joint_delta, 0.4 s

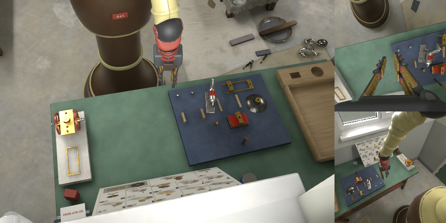R joints -11 16 59 80 6 25 19, 517 112 148, -2 4 -100, 23 97 3, 24. Torso joints 406. Camera 1151 -96 1126, -46 16 -88, 26 97 4

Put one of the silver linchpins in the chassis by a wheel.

R433587506446439450588500
